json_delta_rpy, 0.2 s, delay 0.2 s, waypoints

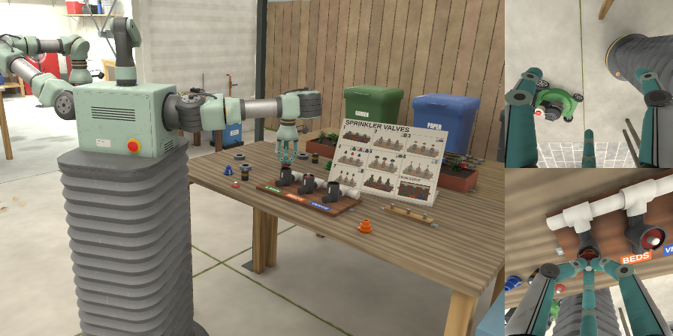R 425 -462 122, 0 0 -100, -97 -23 0, 7, tips 0 -12 146, 10 6 147, -10 6 147. L 333 385 313, 0 0 -100, 0 -100 0, 142, tips 0 82 147, 71 -41 147, -71 -41 147. Base. Camera -1198 -711 644, 92 22 -32, 24 -97 2

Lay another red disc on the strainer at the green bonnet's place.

{"right": {"position": {"x": 0.0, "y": -0.2, "z": -11.9}, "rotation": {"roll": 0.1, "pitch": 0.0, "yaw": -0.5}, "grip": 0.00, "thumb": {"thumb_x": 0.0, "thumb_y": 10.6, "thumb_z": -5.4}, "index": {"index_x": -13.3, "index_y": -8.0, "index_z": -8.3}, "middle": {"middle_x": 13.3, "middle_y": -8.0, "middle_z": -8.3}}, "left": {"position": {"x": -0.1, "y": -0.2, "z": 0.1}, "rotation": {"roll": 0.0, "pitch": -0.1, "yaw": 0.0}}, "base": {"forward": 0.1, "left": 0.0, "turn_left": 0.0}}
